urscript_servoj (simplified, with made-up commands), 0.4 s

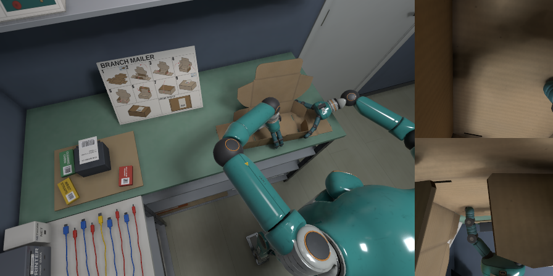R joints 46 51 -39 84 117 -60 -159, 501 -117 47, 7 86 -51, -100 9 2, 126, tips 0 -102 126, 12 86 140, -12 94 134. L joints 89 39 -86 82 105 -64 -123, 477 19 25, -9 -28 -95, 100 0 -10, 114, tips 0 67 145, 12 -64 146, -12 -64 147. Torso joints 486. Base. Camera 93 478 959, 43 -15 -89, -30 -95 1
right: servoj([0.8072, 0.8922, -0.6851, 1.4666, 2.0397, -1.0415, -2.7704])
right: rq_move(0)
right: set_thumb([0.000, -0.102, 0.126])
right: set_index([0.012, 0.086, 0.140])
right: set_middle([-0.012, 0.094, 0.134])
left: servoj([1.5567, 0.6756, -1.4956, 1.4341, 1.8304, -1.1183, -2.1454])
left: rq_move(25)
left: set_thumb([0.000, 0.067, 0.145])
left: set_index([0.012, -0.064, 0.146])
left: set_middle([-0.012, -0.064, 0.147])
set_torso([0.486])
set_base([0.000, 0.000, 0.0000])

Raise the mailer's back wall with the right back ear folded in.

right: servoj([0.8123, 0.8914, -0.6857, 1.4656, 2.0367, -1.0391, -2.7699])
right: set_thumb([0.000, -0.081, 0.139])
right: set_index([0.012, 0.065, 0.147])
right: set_middle([-0.012, 0.073, 0.144])
left: servoj([1.5419, 0.6556, -1.4961, 1.3919, 1.8560, -1.1411, -2.1764])
left: rq_move(30)
left: set_thumb([0.000, 0.065, 0.146])
left: set_index([0.012, -0.063, 0.147])
left: set_middle([-0.012, -0.063, 0.147])
